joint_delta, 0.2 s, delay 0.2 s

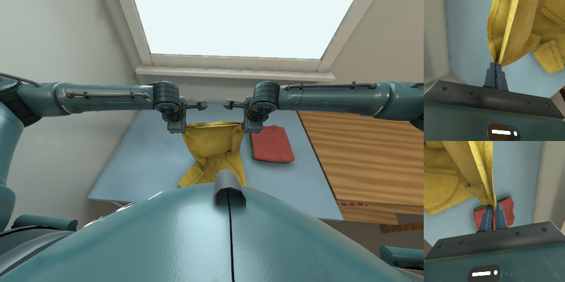R joints 91 33 -103 109 60 -71 -11, 504 -89 221, 44 5 -89, 89 6 45, 7. L joints 85 43 -96 116 56 -79 -7, 483 151 219, 44 4 -90, -90 -6 -44, 2. Torso joints 494. Base. Head 5 52. Camera 105 7 615, 61 5 -79, 9 -100 0

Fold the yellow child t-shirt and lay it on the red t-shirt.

R502502500506499497504501 L501502500506500497503498 B571500500
